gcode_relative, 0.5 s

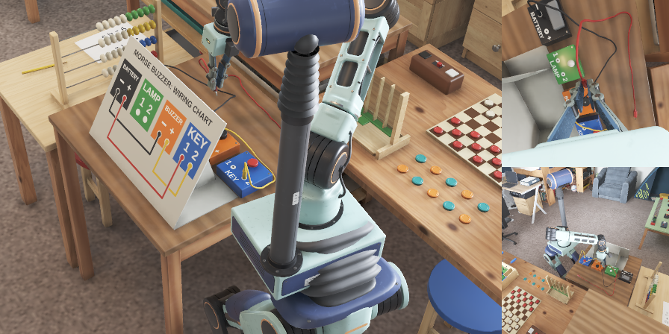R 519 0 869, 14 8 -99, 11 -99 -6, 11. Base. Camera -929 705 2110, 63 -36 -69, -46 -89 4

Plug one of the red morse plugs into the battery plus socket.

G91 G1 X100.8 Y73.9 Z-9.1 A1.4 B-28.1 C0.7 S0.3
